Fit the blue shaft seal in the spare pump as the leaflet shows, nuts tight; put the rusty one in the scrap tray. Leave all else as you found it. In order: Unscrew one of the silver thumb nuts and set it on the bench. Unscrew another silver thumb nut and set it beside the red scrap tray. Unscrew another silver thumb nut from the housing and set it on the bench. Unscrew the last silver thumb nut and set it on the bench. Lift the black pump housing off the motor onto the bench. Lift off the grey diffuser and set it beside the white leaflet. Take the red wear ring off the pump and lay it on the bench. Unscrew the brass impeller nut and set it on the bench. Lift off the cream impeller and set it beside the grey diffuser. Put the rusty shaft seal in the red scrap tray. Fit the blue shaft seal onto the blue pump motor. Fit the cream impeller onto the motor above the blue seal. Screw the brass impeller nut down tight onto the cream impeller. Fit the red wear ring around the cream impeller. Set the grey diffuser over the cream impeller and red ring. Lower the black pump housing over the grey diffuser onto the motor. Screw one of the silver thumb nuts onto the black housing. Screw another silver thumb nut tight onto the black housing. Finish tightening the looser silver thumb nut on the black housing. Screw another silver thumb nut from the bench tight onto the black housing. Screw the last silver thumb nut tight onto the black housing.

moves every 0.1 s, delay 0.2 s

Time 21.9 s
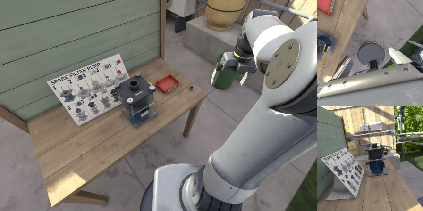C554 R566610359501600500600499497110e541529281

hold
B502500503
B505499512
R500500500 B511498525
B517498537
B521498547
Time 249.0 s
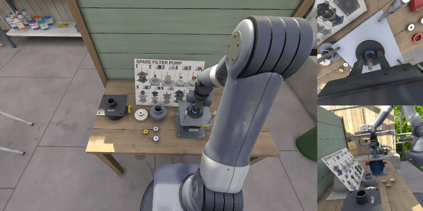C554 R543663360500600500597500474048e539538306

R501488500
R500476499
R500461499
R500451500
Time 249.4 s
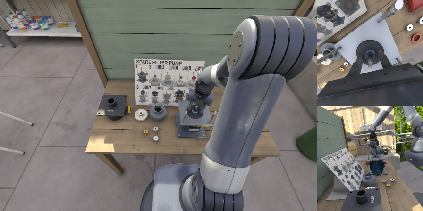C554 R543659360500600500597500474050e539538304

R497449500
R490456502499499501500
R474471506499498501500
R458488509500497500500
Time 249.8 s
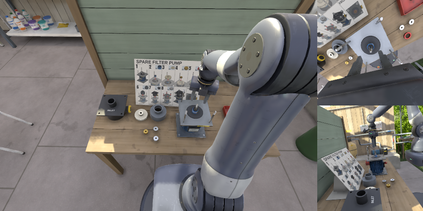C554 R542638360500600500597500474050e537532291

R448502512500496500500
R445513512500495500500
R445521512500495500500
R446525511500495501500
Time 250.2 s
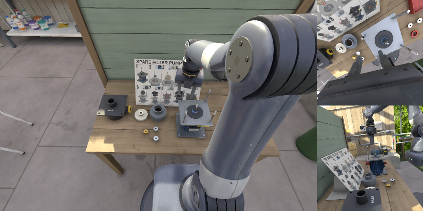C554 R523634364500600500598500479050e533532291

R448528511500495501500
R449530512500495501500
R452532511500495501500
R453535510501495501500
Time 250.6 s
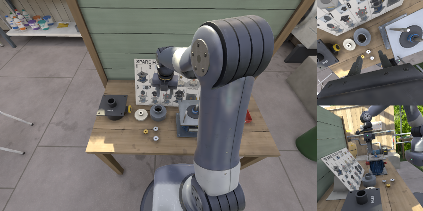C554 R498646369500600499599500487050e523537302

R454539510501495500500
R457542510500495500500
R463545508500496501500
R469546506501496501500
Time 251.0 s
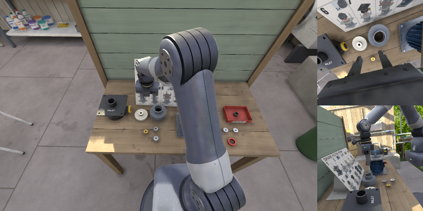C554 R477662373501600500600499494050e510548314

R480541504501497501500
R491533502
R498517500
R500505500
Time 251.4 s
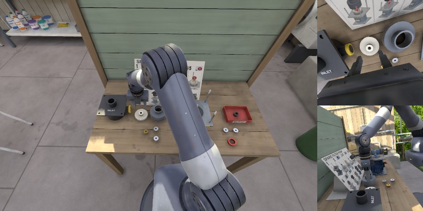C554 R466681375500600500600500499050e499562323

hold
hold
hold
hold
hold
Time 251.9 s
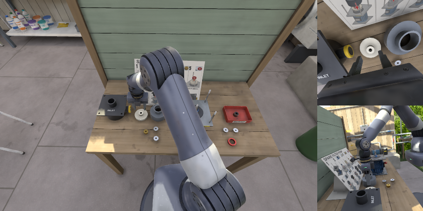C554 R465684376500600500600500499050e497565325

R501499499
hold
R502499499
hold
R502499499
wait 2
R501512499500499500500
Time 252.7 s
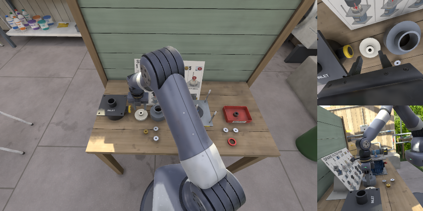C554 R466684375500600500600500499050e497565325

R501525499
R500528500
R500523500
R501516499
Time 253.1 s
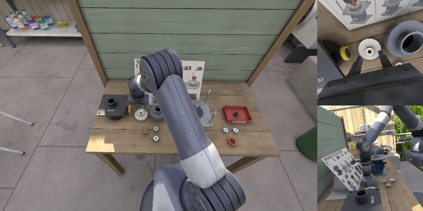C554 R466690375500600500600500500050e496568327

R501509499
R501503500
R501500499
hold
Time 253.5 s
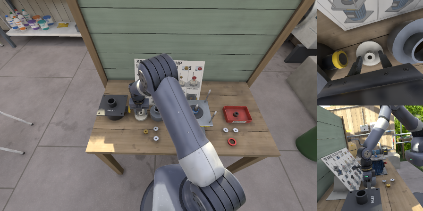C554 R466697376500600500600500500050e495573329

hold
hold
R501500499500500500492
R501500499500500500460
R501499500500500500460
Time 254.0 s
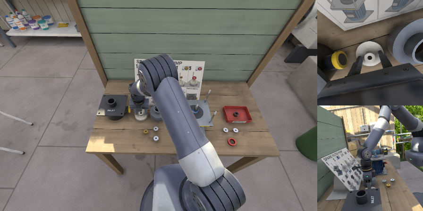C554 R466698376500600500600500500050e495573329

R501499500500500500462
hold
hold
hold
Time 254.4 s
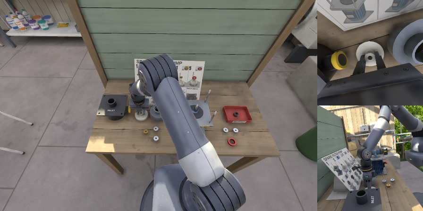C554 R466698376500600500600500500029e495574330

R501498499
R501489499
R501477499
R503462499
R507452497
R513446496
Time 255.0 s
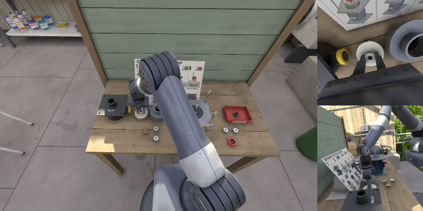C554 R466691375500600500600500500029e496570328

R519445495
R525445494
R530448493
R535452492
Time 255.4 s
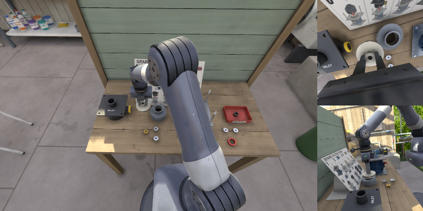C554 R473667374500600500600500500029e503555319

R539455491
R542459490
R544463489
R548465489
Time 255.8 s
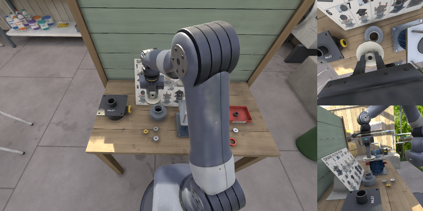C554 R488647371500600500600500500029e515542308

R550469489
R552474488
R554478488
R556484488
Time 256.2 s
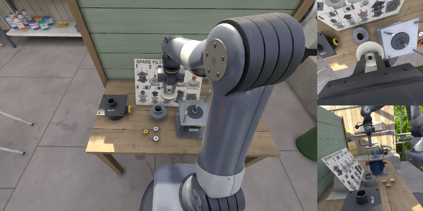C554 R509632367500600500600500500029e526534295

R556492487
R551505488
R542517491
R526528495
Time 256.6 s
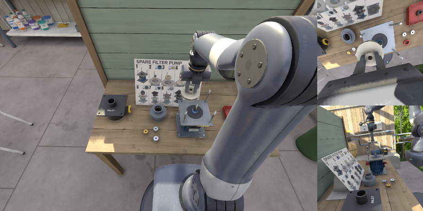C554 R534627362500600500600500500029e534530286

R511533498
R503526499
R501515499
R500506499
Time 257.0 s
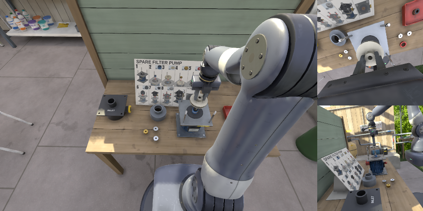C554 R543639360500600499600500500029e538531290

hold
R500500500
hold
hold
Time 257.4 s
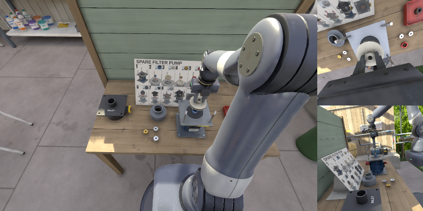C554 R543642360500600500600500500029e538532292

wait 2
R501499499501500501500
R501501499
R500503499
R500505499
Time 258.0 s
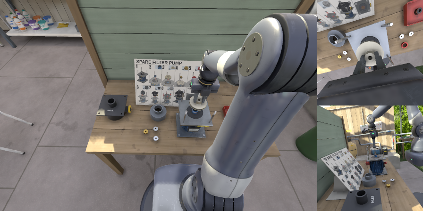C554 R543642360500600500600500500029e538532292

R500505499
R501505500
R501504500
R500504499
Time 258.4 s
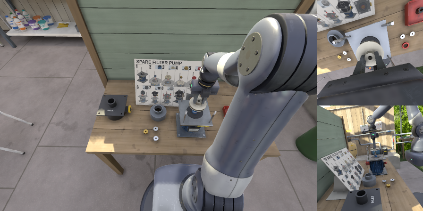C554 R543644359499600500600501500029e538532293

R500505499
R500505499
R501504500
R501502500
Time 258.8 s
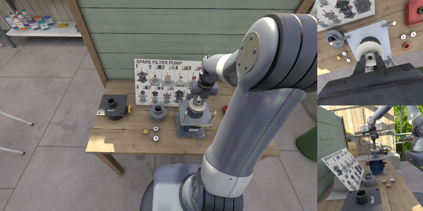C554 R543646360500600500600500500029e538533294

R500502499
R500502499
R500502499
R500503500
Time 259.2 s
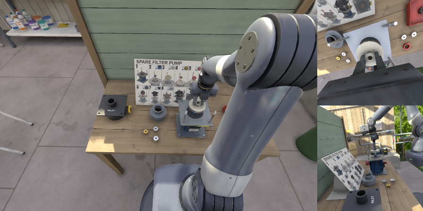C554 R543648360499600500600501500029e538533295

R500504500
R501505499
R501505499
R500505500
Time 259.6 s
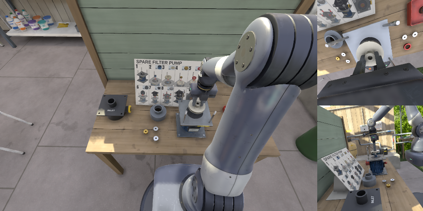C554 R543649360499600500600501500029e538534297

R500505500
R500504499
R501504499
R501504499
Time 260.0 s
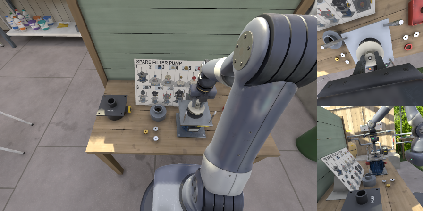C554 R543652360499600500600501500029e538535298

R500504500
R500503499
R500502499
hold
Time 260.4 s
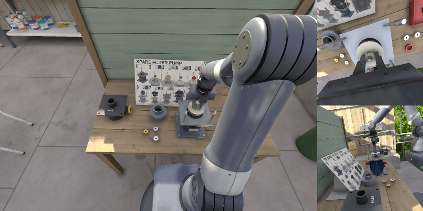C554 R543654360499600500600501500029e539535300

hold
R500501500500500500521
hold
hold
